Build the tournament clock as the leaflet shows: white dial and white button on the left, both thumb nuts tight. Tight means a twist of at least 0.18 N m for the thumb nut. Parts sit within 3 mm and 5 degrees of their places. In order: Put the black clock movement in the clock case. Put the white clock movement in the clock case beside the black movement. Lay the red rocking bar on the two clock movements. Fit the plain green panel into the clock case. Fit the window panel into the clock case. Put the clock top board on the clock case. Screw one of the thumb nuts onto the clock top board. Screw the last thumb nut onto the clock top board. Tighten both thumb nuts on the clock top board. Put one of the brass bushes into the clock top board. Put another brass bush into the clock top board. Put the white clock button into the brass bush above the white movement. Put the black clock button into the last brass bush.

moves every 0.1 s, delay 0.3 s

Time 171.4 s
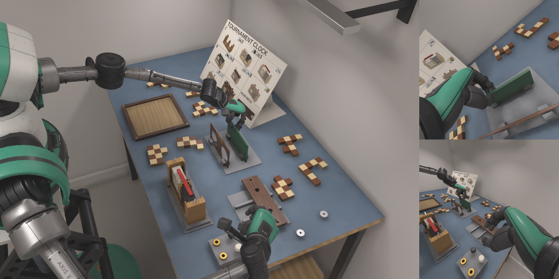C544 R527720402470578555566475571022t515528624i523565626m506565625r490541566l479539559e449693328 L527749526500600500408500460001t516463624i525447626m507446625r490460561l479461555e422679518

Rt500487500i500513500m500513500 L500485500
Rt500484500i500516500m500516500 L499480500
Rt500482500i500517500m500517500 L498477499r499499498l500499499e497486509
Rt500483500i500516500m500516500 L496469493e495482513
L491463485e493480516
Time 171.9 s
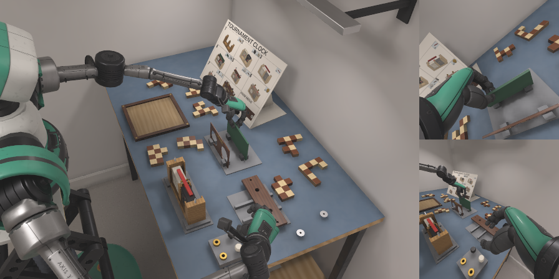C544 R527720402470578555566475571042t515519625i523576626m506576625r490541566l479539559e449693328 L527745526500600500408500460001t515463624i524447626m507446625r490459558l479460553e421678519

L487461477
L484460472501500501500
L482462468
L481465466
L477475462500500501500
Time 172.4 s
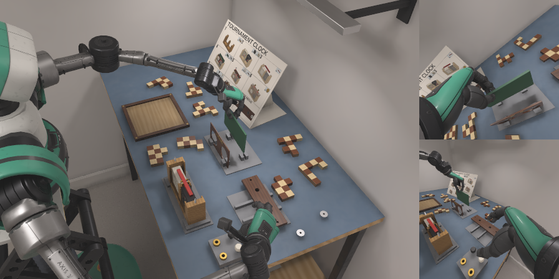C544 R527720402470578555566474571080t515499625i523594626m506594626r490541566l479539559e449693328 L523727519500600500408500460001t515462624i524447626m507446625r490458556l478459552e418669526

L474486458501500501500e496489504
L472494456e499491501
L471498456e501495499
L470500456501501502500e503498497
L469501457e505498495
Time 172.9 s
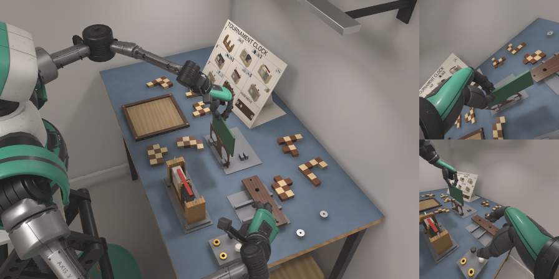C544 R527720402470578555566475571080t515499625i523594626m506594625r490541566l479539559e449693328 L511713499500600502408501460001t515462624i523447626m507446625r490458556l478459552e414662531

L468501457e506498494
L468500458501500501500e508498491
L469502462e508499491
L473503467
L484511480
